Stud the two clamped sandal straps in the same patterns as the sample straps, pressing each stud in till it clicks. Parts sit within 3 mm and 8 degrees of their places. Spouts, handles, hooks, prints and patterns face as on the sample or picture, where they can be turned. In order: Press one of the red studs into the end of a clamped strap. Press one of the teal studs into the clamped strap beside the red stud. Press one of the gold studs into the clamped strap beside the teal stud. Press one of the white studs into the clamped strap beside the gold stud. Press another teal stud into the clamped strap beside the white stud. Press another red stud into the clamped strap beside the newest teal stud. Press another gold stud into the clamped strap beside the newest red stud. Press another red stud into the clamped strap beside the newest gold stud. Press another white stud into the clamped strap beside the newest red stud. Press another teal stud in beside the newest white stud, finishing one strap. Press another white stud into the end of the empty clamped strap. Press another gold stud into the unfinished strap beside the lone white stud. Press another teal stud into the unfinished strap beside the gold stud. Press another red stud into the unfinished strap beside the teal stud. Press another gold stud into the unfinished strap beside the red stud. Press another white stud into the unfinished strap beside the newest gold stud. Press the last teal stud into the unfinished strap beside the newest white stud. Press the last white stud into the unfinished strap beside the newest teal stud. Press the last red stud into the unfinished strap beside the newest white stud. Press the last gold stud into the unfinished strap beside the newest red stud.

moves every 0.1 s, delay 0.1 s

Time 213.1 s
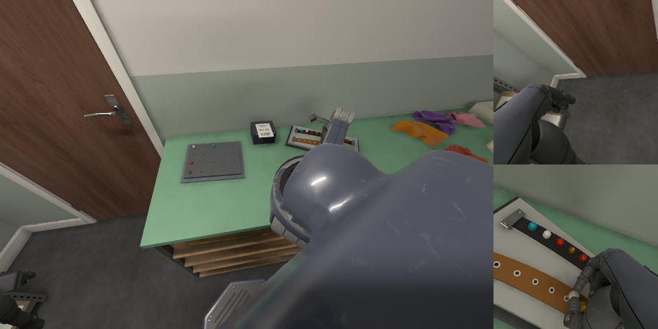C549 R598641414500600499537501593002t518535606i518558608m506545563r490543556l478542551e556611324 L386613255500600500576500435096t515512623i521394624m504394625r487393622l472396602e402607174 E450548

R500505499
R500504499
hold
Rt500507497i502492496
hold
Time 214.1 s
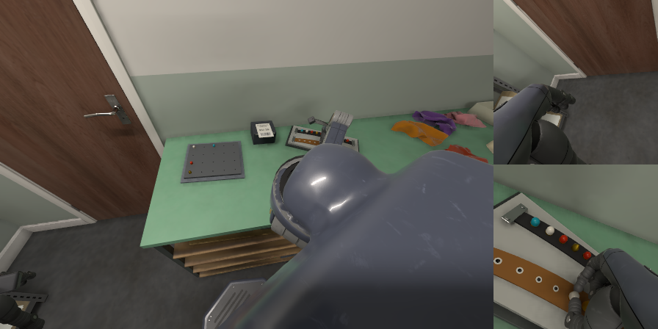C549 R598643415500600500537500593001t516535607i519557608m506544564r490542557l478542552e556612324 L386613256500600500576500435096t515512623i521394624m504394625r487393622l472396602e402607174 E450548

R500506499m500501499l500500499
R500508499t504522486r500501499
R500510498
R500512498
R500514499
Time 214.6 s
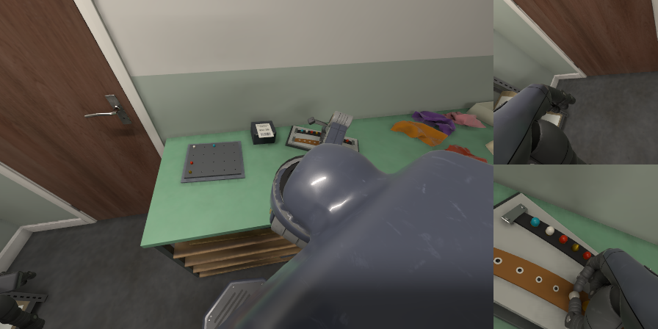C549 R598643415500600501537499593002t516535606i519557608m506545563r490543556l478542551e556612324 L386613256500600500576500435096t515512623i521394624m504394625r487393622l472396602e402607175 E450548

R500516499
R500518498
R500520498
R500522498
R500523498498500501500i504480488e501504495
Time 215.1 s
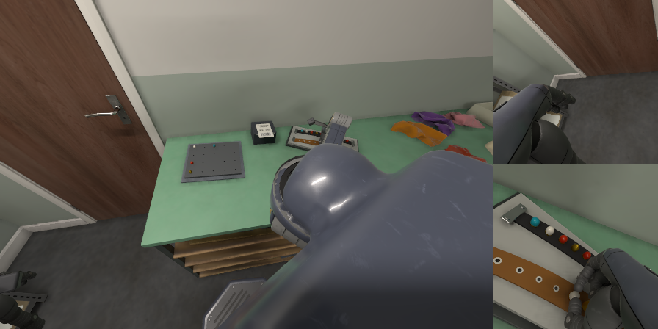C549 R598644416501600502537498593002t516534606i519557606m506545563r490543556l478542551e556612325 L386613256501600500576500435096t515512623i521394624m504394625r487393622l472396602e403607175 E450548

R500525499
R500526499
R500527499
hold
hold
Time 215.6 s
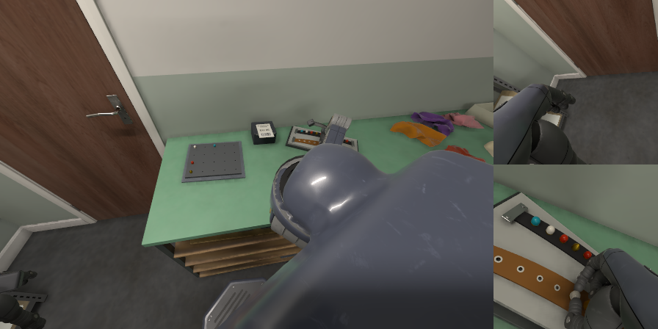C549 R599644417501600503537497593002t516534605i519558607m506545563r490543556l478542551e557613325 L387614257501600500576500435096t515512623i521394624m504394625r487393622l472396602e403607177 E450548

R500518499t502512495i502489495
R500510499t500501500i500499500
R500504499t500498500i500501500
R500498499t500497500i500502500
R500488499
R500477498
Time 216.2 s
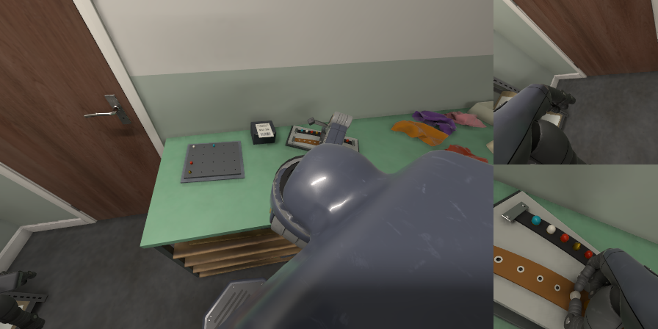C549 R597642414500600500537500593006t516531605i519559607m506545563r490543556l478542551e556612323 L386613255500600500576500435096t515512623i521394624m504394625r487393622l472396602e402607174 E450548

R495464498500498500500t500501501i499502501m500499505r500500503l500499501
R487456498500495500500t501501501i499503501m500499506r500497506l501498505
R471463498500493500500m500500506r500499504l500498504
R457475498500492500500t501500500m500501504r500498505l501498504
R449487498500492500500m500500502r500499505l501499504
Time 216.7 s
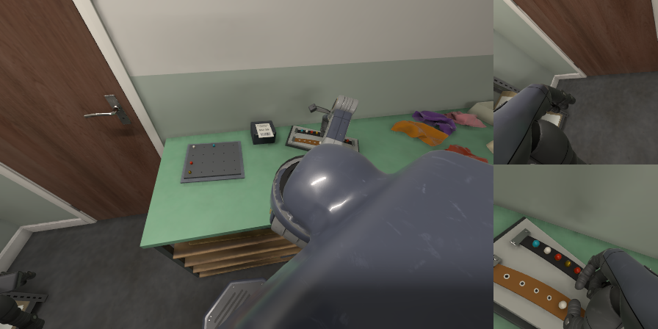C549 R585624414500600500528500596007t517532606i518563608m506545569r490541562l478539555e554610326 L386613255500600500576500435096t515512623i521394624m504394625r487393622l472396602e402607174 E450548

R447495498500492500500m500500502r500498503
R446500498500491501500m500500502r500500502l500500503e486510497
R446500497500491501500m500500502
R446499497500491500500m500500502
R446499498499490500500
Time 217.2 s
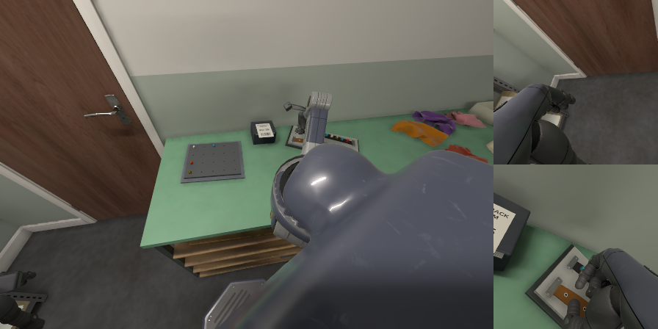C549 R555623414500600500512499599007t517532606i518563608m506544572r490540566l479539560e546616324 L386613255500600500576500435096t515512623i521394624m504394625r487393622l472396602e402607174 E450548

R446500498500490501500
R446499498500491501500m500499501
R446499498500491500500
R447499498500490500500
R447500498500490501500m500500501
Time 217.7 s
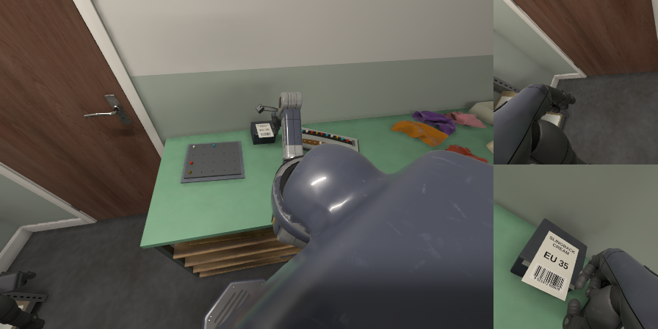C549 R525623413501600500493500600006t517532606i518563608m506543574r490540566l479539560e537617326 L386613255500600500576500435096t515512623i521394624m504394625r487393622l472396602e402607174 E450548

R446499498500491501500e488498506
R446499498500491500500
R447499498500491500500
R446499498500491500500
R446499498500491501500
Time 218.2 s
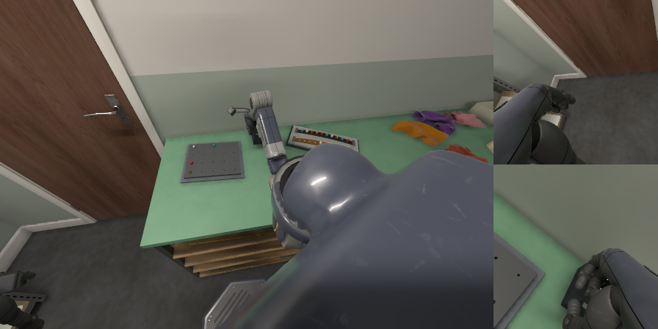C549 R497623413500600500477500597006t517532606i518563608m506543574r490540566l479539560e529615330 L386613255500600500576500435096t515512623i521394624m504394625r487393622l472396602e402607174 E450548

R447500497500492501500
R447500498501493500500
R448505498501493500500
R451512498500494501500
R463526498500496501500
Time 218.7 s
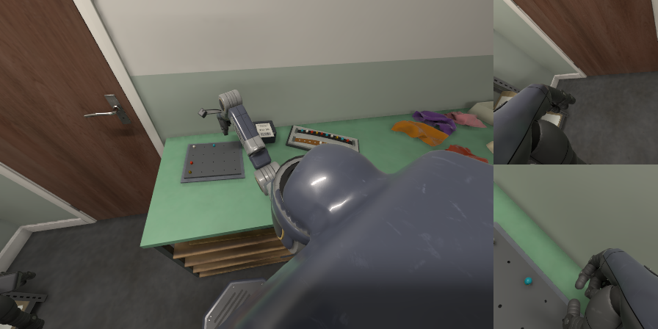C549 R467625412500600500463500593006t517532606i518563608m506543574r490540566l479539560e517611334 L386613255500600500576500435096t515512623i521394624m504394625r487393622l472396602e402607174 E450548

R477536499
R489533499
R497522499
R500511499
hold
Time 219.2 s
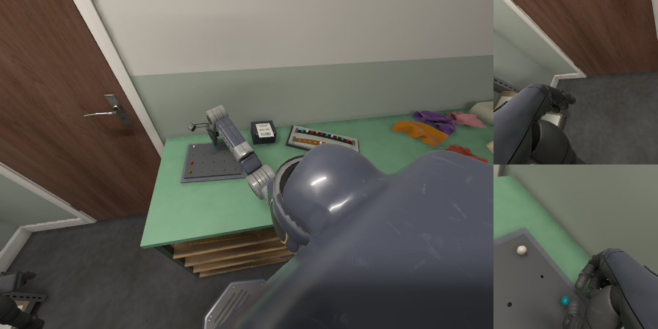C549 R458640412500600500461500592006t517532606i518563608m506543574r490540566l479539560e515614330 L386613255500600500576500435096t515512623i521394624m504394625r487393622l472396602e402607174 E450548

hold
hold
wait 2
R502499499
hold
hold
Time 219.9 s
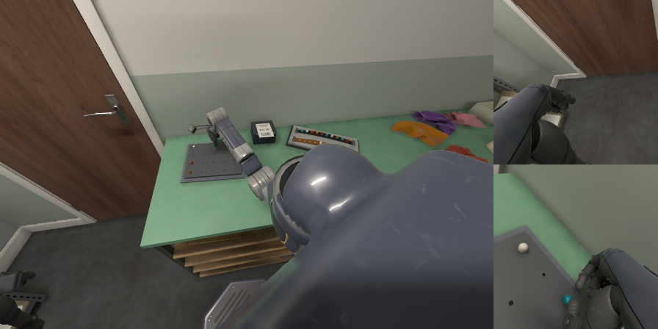C549 R458640412500600500461500592006t517532606i518563608m506543574r490540566l479539560e515614330 L386613255500600500576500435096t515512623i521394624m504394625r487393622l472396602e402607174 E450548

hold
R501504499
R501509499e503500500
R501510499
R501509500t500504500i500496500
R501506500t500505500i500495500
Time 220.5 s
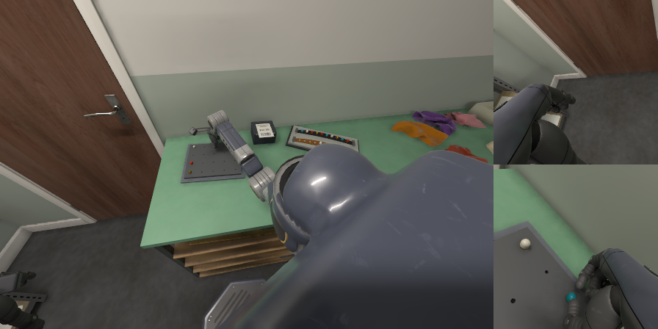C549 R458644412500600500461500592006t517532606i518563608m506543574r490540566l479539560e516615329 L386613255500600500576500435096t515512623i521394624m504394625r487393622l472396602e402607174 E450548

R501503499
Rt500499500i500495500
Ri500499499
Rt501501498i501497498m500500498r500500499l500501499
Rt501505497i501496497m500500497r500500497l501500497
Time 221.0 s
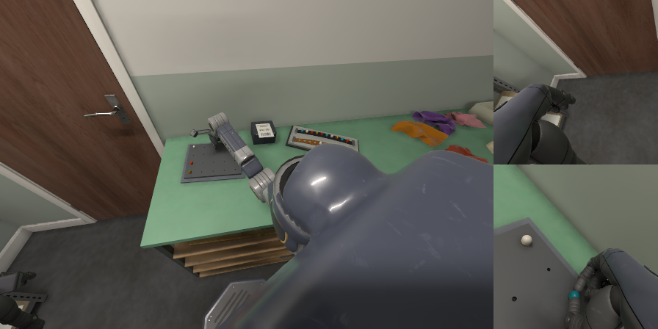C549 R458646412500600500461500592002t517534606i518558608m506543574r490540566l479539560e516615329 L386613255500600500576500435096t515512623i521394624m504394625r487393622l472396602e402607174 E450548

Rt501506497i501495497m500500497l501501497
Rt501507497i501494497m500500497r500500497
R500498500m500500497r500500497l501500498
R500490500m500500497l500500498
R501480499500501500500m500500497r500500497l500500498
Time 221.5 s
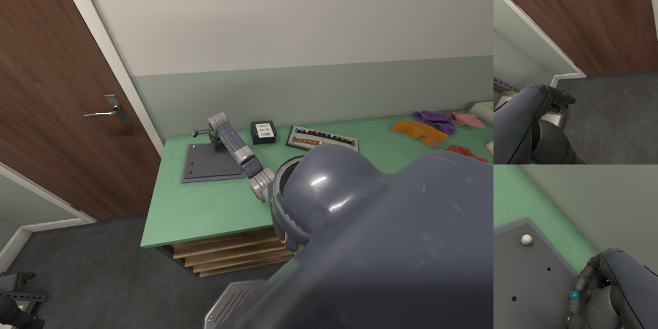C549 R458645412500600500461500592001t518534606i519558607m506543569r490540561l479540556e516615329 L386613255500600500576500435096t515512623i521394624m504394625r487393622l472396602e402607174 E450548

R505467499500503500500
R510457500500505500500m500500497r500501497l500501498
R523459500500507500500
R536467500500508500500t500507497m500500497l500501498
R545481501500508500500m500501498r499501498
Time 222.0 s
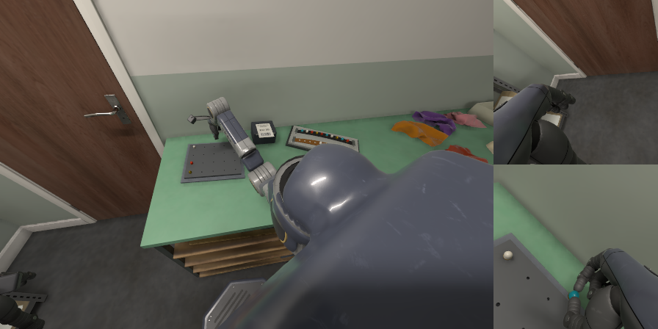C549 R466627412500600500469500595001t518534606i519558607m506544565r490541558l479541553e518612333 L386613255500600500576500435096t515512623i521394624m504394625r487393622l472396602e402607174 E450548

R551493502500508499500
R553499501499508499500
R553499501499509500500m500501499r500502499l500501499
R553499501500509500500e520506494
R552499501500509500500e520505494
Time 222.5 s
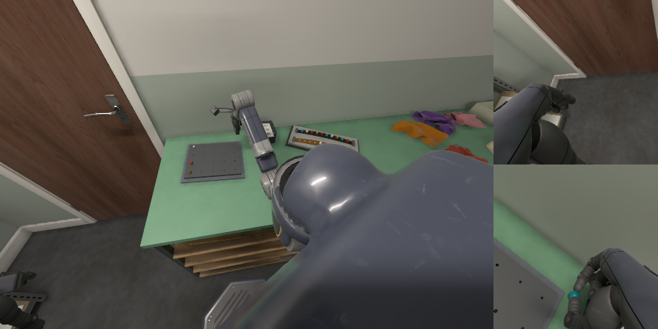C549 R497623413500600500487500599002t517535606i519558608m506545562r490543556l478542551e528616329 L386613255500600500576500435096t515512623i521394624m504394625r487393622l472396602e402607174 E450548

R552500501500509500500
R553499501500509500500
R553499501500510500500
R552500501500510499500
R552500501500510499500
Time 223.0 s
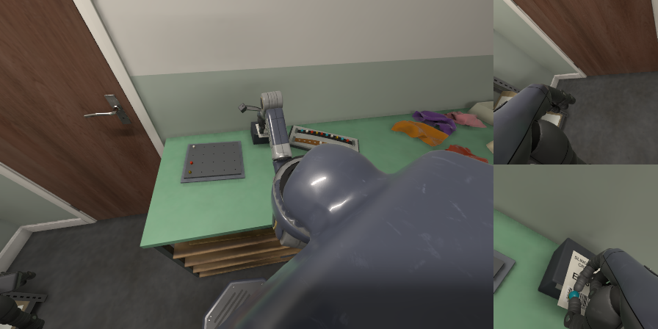C549 R523623414499600500504500600002t517535606i519558608m506545562r490543555l478542551e537617326 L386613255500600500576500435096t515512623i521394624m504394625r487393622l472396602e402607174 E450548

R553499501500509500500
R553499502500509500500
R552499502500509500500
R552499501500509499500
R552499500500508499500e518493500
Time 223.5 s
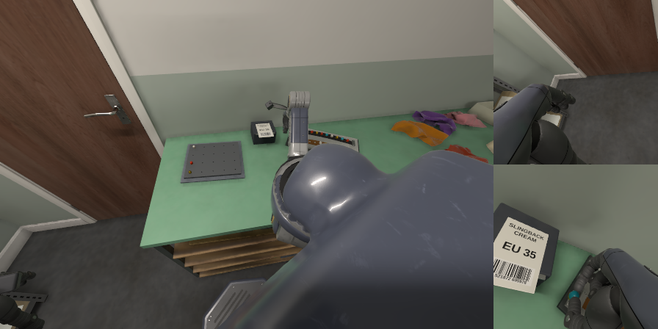C549 R552623415499600500521501598002t517535606i519558608m506545562r490543555l478542551e544615326 L386613255500600500576500435096t515512623i521394624m504394625r487393622l472396602e402607174 E450548

R552499501501508500500
R553499501501508500500
R552503501500507500500
R548510500500506500500
R538522500
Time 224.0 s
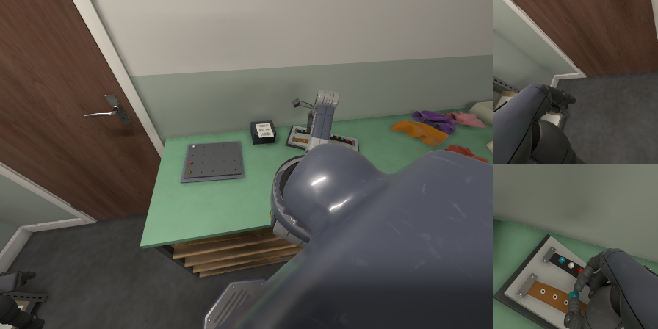C549 R584626416499600499536501593002t517535606i519558608m506545562r490543555l478542551e553610327 L386613255500600500576500435096t515512623i521394624m504394625r487393622l472396602e402607174 E450548

R526531500501501499500
R513529499
R504521499
R500510499
hold
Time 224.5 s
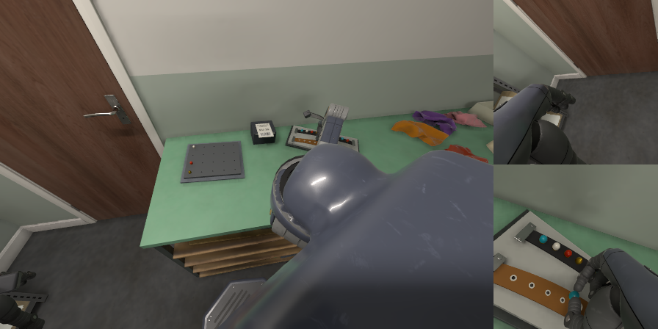C549 R591639417500600500537500593002t517535606i519558608m506545562r490543555l478542551e554612324 L386613255500600500576500435096t515512623i521394624m504394625r487393622l472396602e402607174 E450548

hold
R500499499
R500500499
R500503499
R500506499
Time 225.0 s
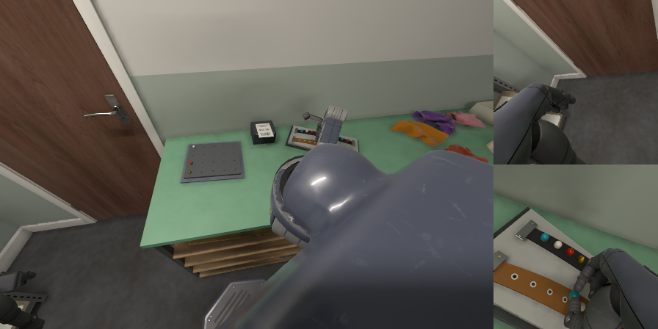C549 R591640417500600500537500593002t517535606i519558608m506545562r490543555l478542551e554612324 L386613255500600500576500435096t515512623i521394624m504394625r487393622l472396602e402607174 E450548

R500506499
R500505499
R500505499
R500504498
hold
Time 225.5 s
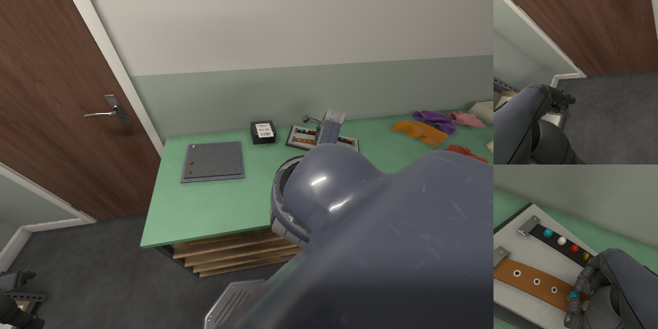C549 R591643417500600500537500593002t517535606i519558608m506545562r490543555l478542551e553613324 L386613255500600500576500435096t515512623i521394624m504394625r487393622l472396602e402607174 E450548

hold
hold
R500499499
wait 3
R499500499t502512493i502489494m500499502r500499501l501499501
R500501499t503519488i503483489
R500502499t504521486i504481487m500500501r500500501
R500503499t504522486i504480487r500501500
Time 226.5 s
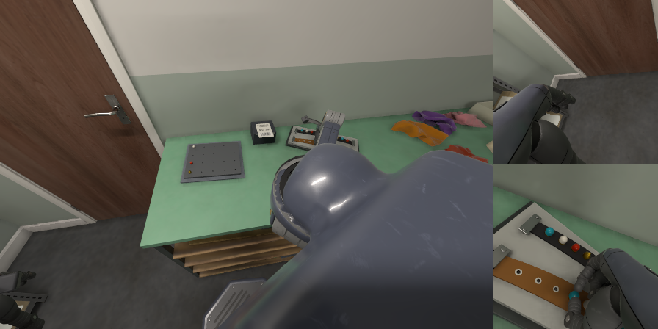C549 R591643417500600500537500593001t517535606i519558608m506544564r490542556l479541552e553613324 L386613255500600500576500435096t515512623i521394624m504394625r487393622l472396602e402607174 E450548

R500505499m500501499l500501499
R500507499
R500509499
R500512499
R500514499
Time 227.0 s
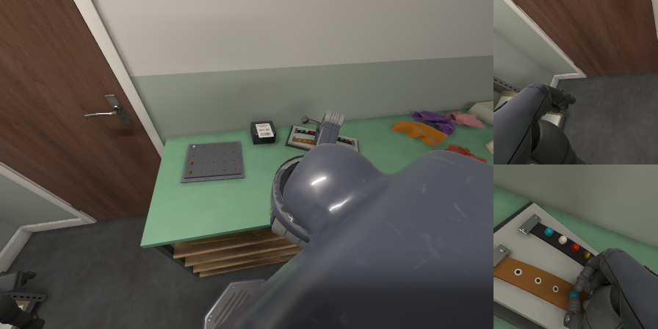C549 R592643418500600501537498593002t518535606i519557608m506545563r490543556l478542551e553613324 L386613256500600500576500435096t515512623i521394624m504394625r487393622l472396602e402607175 E450548

R499516499
R499518499
R499520499
R499522499
R499523499
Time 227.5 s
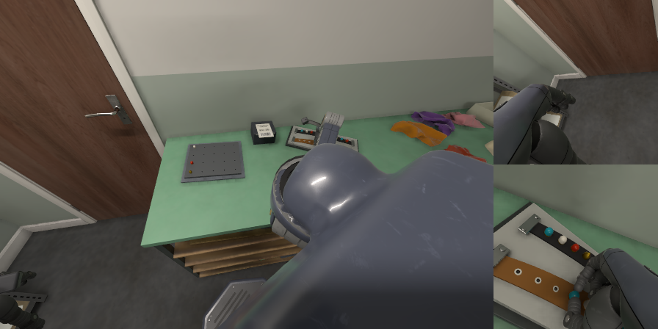C549 R592644419501600503537497593002t518534605i519558607m506545563r490543556l478542551e553614325 L386613256501600500576500435096t515512623i521394624m504394625r487393622l472396602e402607176 E450548

R499526499
R499527499
R499528499t502522488r500500499
hold
hold
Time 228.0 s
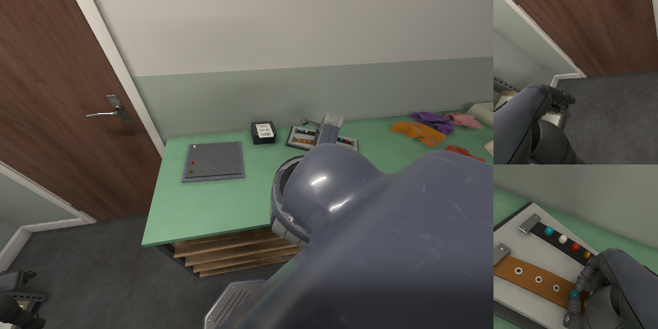C549 R592644419501600504537496593002t518534605i519558607m506545563r490543556l478542551e554614326 L387613257501600500576500435096t515512623i521394624m504394625r487393622l472396602e403607177 E450548

R499519500t501511495i502489495
R499509499t501500500i500500501
R499503499497500501500t501499500i500501501
R499496499t500497500i499502501
R499486499i500502500
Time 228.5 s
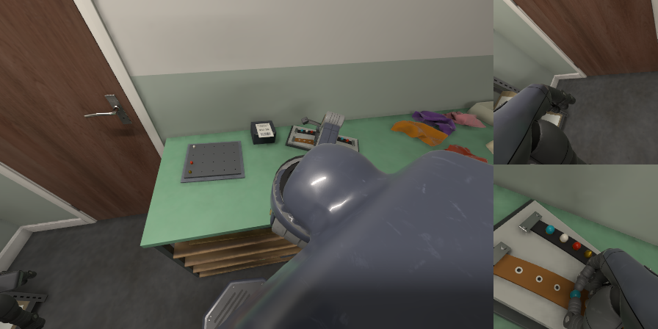C549 R591644417500600500537500593004t518533605i519559607m506545563r490543556l478542551e553613323 L386613255500600500576500435096t515512623i521394624m504394625r487393622l472396602e401606174 E450548

R499477499t500499500e506493503
R495465498500498500500i500502500m500499504r500500503l500499501
R488459498500496500500t500501501m500500506r500499504l501498505
R474463498500494500500t500500501i499502501m500500506r500498507l500498504
R460474497500493500500m500500505r500499504l500499505
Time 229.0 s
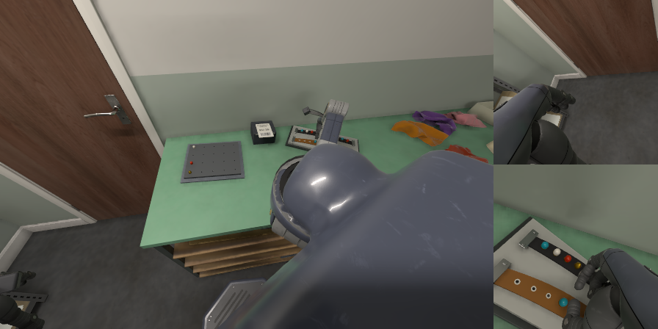C549 R587628417500600500533500594006t518532606i518561607m506545568r490542559l479540554e554610326 L386613255500600500576500435096t515512623i521394624m504394625r487393622l472396602e402607174 E450548

R451486496500493500500m500500502r499500503l500499504
R448495496500493501500m500500502r500500502l501499504
R448499497500493501500m500500502r500500502l501500502
R448500496499493500500
R448500496500493500500r500499501l500500501
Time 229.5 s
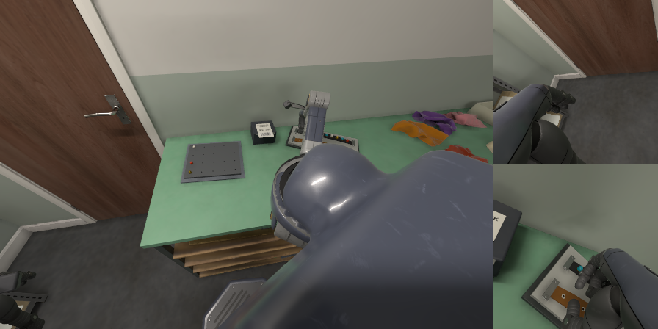C549 R556623415500600500519500598007t518532606i518563608m506545572r490542564l479539559e545615326 L386613255500600500576500435096t515512623i521394624m504394625r487393622l472396602e402607174 E450548

R447499497500492500500m500499501r500499501
R447499496500492501500r500499501e488503501
R448499496500492501500m500499501
R448500497500492500500
R447500497500491500500
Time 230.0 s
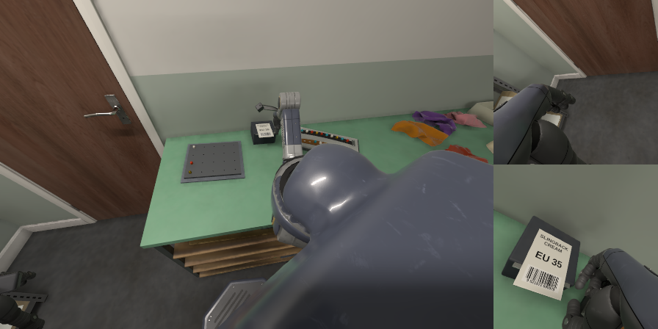C549 R530623414500600500505500600006t518532606i518563608m506543574r490540566l479539560e537617326 L386613255500600500576500435096t515512623i521394624m504394625r487393622l472396602e402607174 E450548

R447499496500491501500
R448499496500492501500
R449499497500492500500
R448499497500492500500
R448499497500492500500
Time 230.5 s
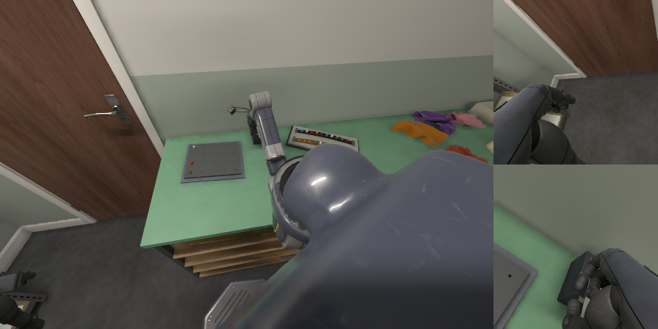C549 R500623413500600500489500599006t518532606i518563608m506543574r490540566l479539560e528616329 L386613255500600500576500435096t515512623i521394624m504394625r487393622l472396602e402607174 E450548

R448499497500492500500
R448499496500492501500
R448499496500493501500e482490509
R448499496501493500500e481488509
R448499497501493500500
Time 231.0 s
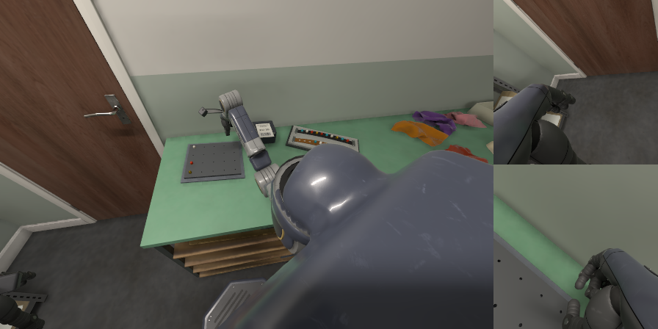C549 R470623411500600500474500597006t518532606i518563608m506543574r490540566l479539560e517611334 L386613255500600500576500435096t515512623i521394624m504394625r487393622l472396602e402607174 E450548

R448499497500493501500
R448500496500494501500
R450506496501494500500
R454514497501495500500
R466526498500497501500
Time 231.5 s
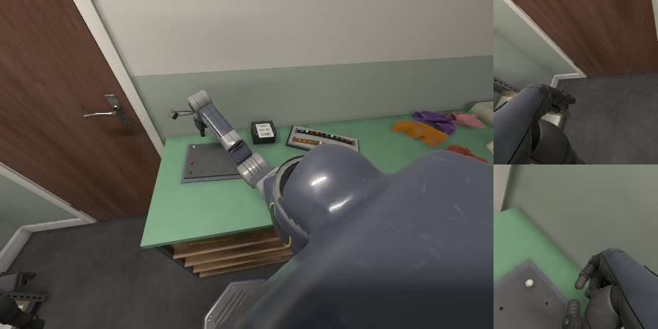C549 R439627410501600500462500592006t518532606i518563608m506543574r490540566l479539560e503603336 L386613255500600500576500435096t515512623i521394624m504394625r487393622l472396602e402607174 E450548

R479535498
R490533499
R498522499
R501510499
hold
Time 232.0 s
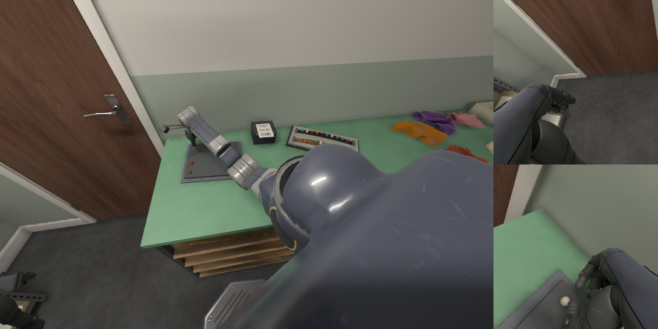C549 R433641410500600500461500592006t518532606i518563608m506543574r490540566l479539560e500605333 L386613255500600500576500435096t515512623i521394624m504394625r487393622l472396602e402607174 E450548

hold
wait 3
R502499500
hold
hold
hold
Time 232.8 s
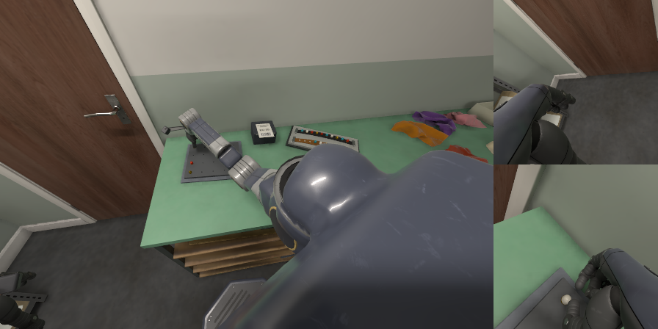C549 R433641410500600500461500592006t518532606i518563608m506543574r490540566l479539560e500605333 L386613255500600500576500435096t515512623i521394624m504394625r487393622l472396602e402607174 E450548

R500505498
R500510498
R501511498
R501508499t500504500i501495500
R501506499t500505500
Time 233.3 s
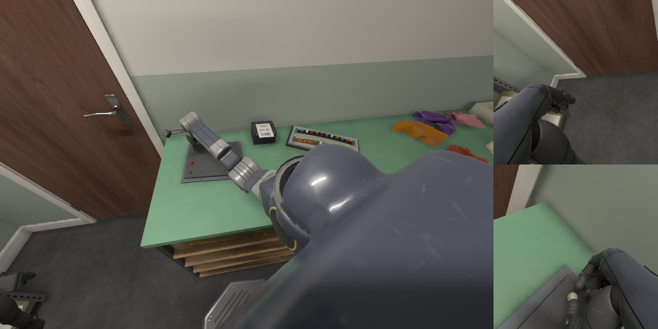C549 R433645409500600500461500592003t518534606i518560608m506543574r490540566l479539560e501606332 L386613255500600500576500435096t515512623i521394624m504394625r487393622l472396602e402607174 E450548

R501503499i501494499
Ri500494499
Rt500499499i500497498l500500499
Rt501503498i501495497m500500498r500500498l500500498
Rt501506496i501494496m500500497r500500497l501500497
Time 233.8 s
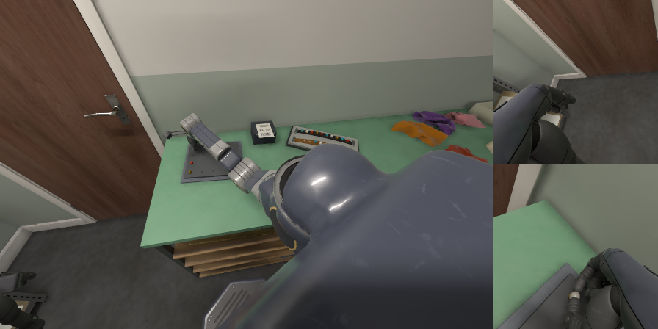C549 R433646410500600500461500592002t518534606i518557608m507543573r490540564l478539558e500607332 L386613255500600500576500435096t515512623i521394624m504394625r487393622l472396602e402607174 E450548

Rm500500497r500500497l501501497
Rt500508497i501493497m500500497r500500497
R501498499m500500497r500500497l501501498
R501491499m500500497r500500497l500500498
R501481500
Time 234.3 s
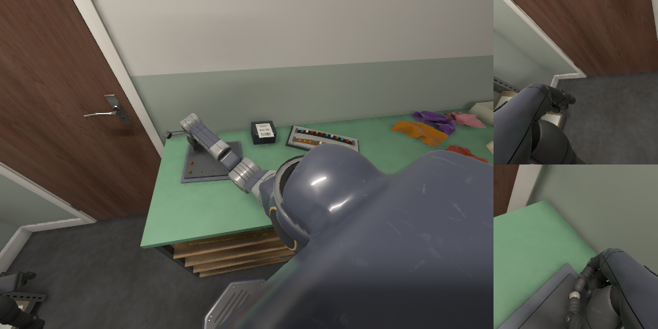C549 R433643409500600500461500592001t518534607i518558609m507543568r490540560l479540554e501607332 L386613255500600500576500435096t515512623i521394624m504394625r487393622l472396602e403607174 E450548

R504468500500502500500m500500497r500501497l500500498
R509458500500505500500e502489509
R521458500500506500500m500500497l500501498
R534466501500506500500m500501498r499501498
R544480503500507500500
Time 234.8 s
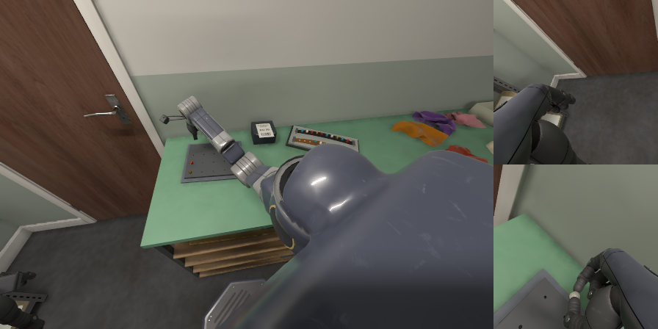C549 R444624410500600501470499595001t518534607i518557609m507544564r490542557l478541552e504604336 L387613255500600500576500435096t515512623i521394624m504394625r487393622l472396602e403607174 E450548

R550492503500507500500
R552498502499507500500m500501499r500502499l500501499
R552499503499507499500
R551500503500507499500
R551500502500508500500
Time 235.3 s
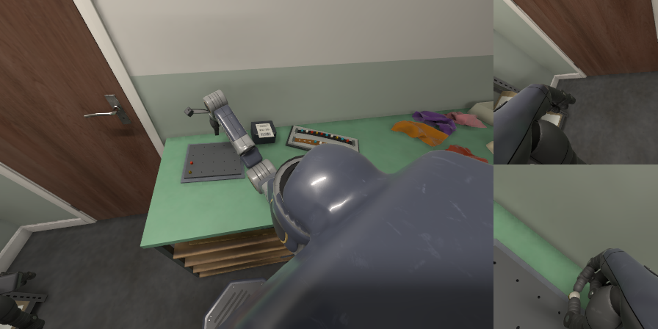C549 R473623412500600500484500599002t518534607i518557609m507545563r490543556l478542551e517611333 L386613255500600500576500435096t515512623i521394624m504394625r487393622l472396602e402607174 E450548

R552499502500508500500
R552499503500508500500e521506495
R551500503500508499500e521505496
R551500503500508499500
R551499502500508500500
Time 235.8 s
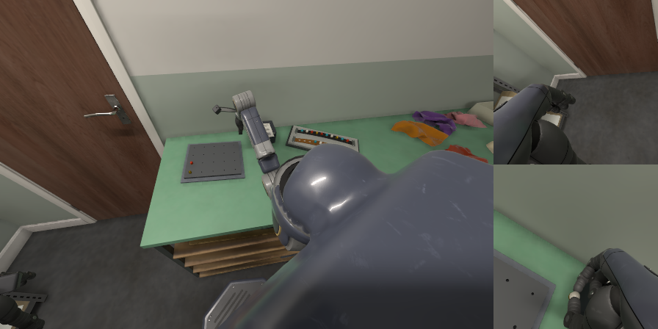C549 R498623414500600500498500600002t518534607i518557609m507545563r490543556l478542551e528616329 L386613255500600500576500435096t515512623i521394624m504394625r487393622l472396602e402607174 E450548

R552499502500508500500
R552499502500508500500
R551499502500509500500
R551500503500508500500
R551500503500508500500
